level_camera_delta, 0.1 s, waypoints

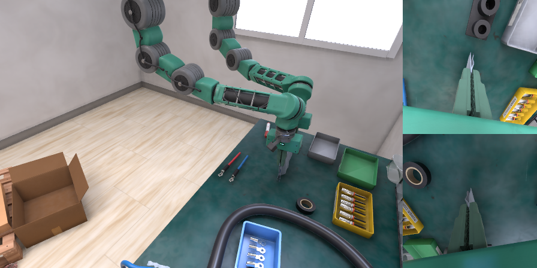R 316 586 644, 10 99 -6, -84 12 53, 3. L 408 585 794, 10 99 -6, 84 -12 -53, 2. Base. Camera 1439, 2 57 82, 100 -3 0

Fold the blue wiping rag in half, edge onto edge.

R466528517481500471502 L465528516482500471498 B500500500
